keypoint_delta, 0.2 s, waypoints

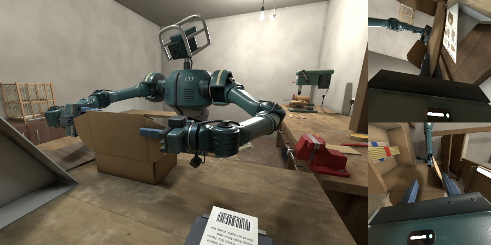R -286 121 541, 92 0 -38, 6 -99 15, 60. L -104 124 439, -92 0 38, -38 10 -92, 2. Base. Camera 298, 0 23 97, 100 1 0

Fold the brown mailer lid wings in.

R500478501500499501501508499 L500500500501500505498501496
